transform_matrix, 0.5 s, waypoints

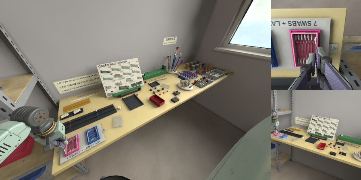R 611 170 47, 7 0 -100, 1 100 0, 1. Base. Camera 231 -44 558, 69 -41 -59, -51 -86 0
matrix: -0.998 0.006 0.065 0.611 0.006 1.000 -0.005 0.170 -0.065 -0.004 -0.998 0.047; gripper: 0.001
base: 0.000 0.000 0.000

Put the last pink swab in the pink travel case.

matrix: -0.998 0.005 0.066 0.610 0.005 1.000 -0.003 0.168 -0.066 -0.003 -0.998 0.040; gripper: 0.016
